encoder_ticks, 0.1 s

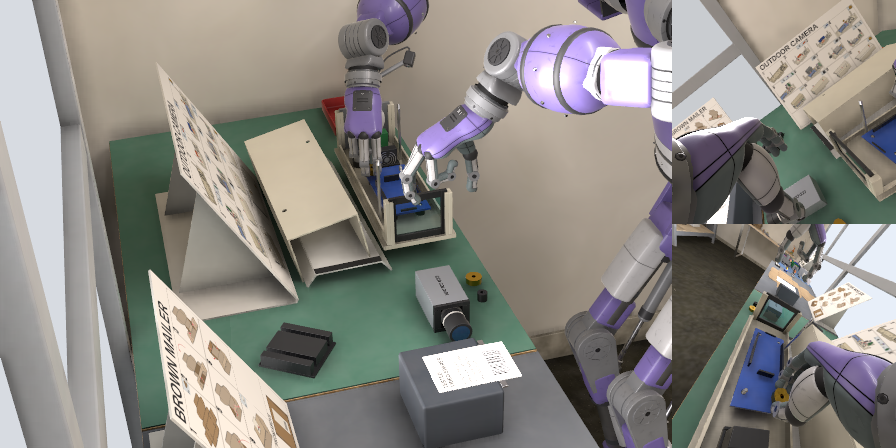R joints 100 52 -91 96 101 -48 -36, 507 -140 37, 1 -1 -100, 33 94 -1, 17, tips 17 30 124, 24 62 125, 5 62 125, -10 41 57. L joints 134 54 -115 128 58 -68 82, 473 156 146, 0 0 -100, -100 1 0, 75, tips 15 -2 125, 24 -92 126, 6 -92 125, -10 -40 66. Torso joints 461. Base. Camera 908 1471 959, -17 -83 -53, -97 24 -6
3185,2639,1008,3138,3202,1506,1642,17,17,30,124,24,62,125,5,62,125,-10,41,57,3577,2659,745,3508,2711,1272,2985,75,15,-2,125,24,-92,126,6,-92,125,-10,-40,66,461,0,0,2048

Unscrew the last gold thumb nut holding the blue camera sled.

3141,2555,1099,2983,3331,1292,1280,2,15,43,120,23,57,123,6,56,123,-10,42,57,3577,2659,744,3507,2711,1273,2984,75,15,-2,125,24,-92,126,6,-92,125,-10,-40,66,461,0,0,2048
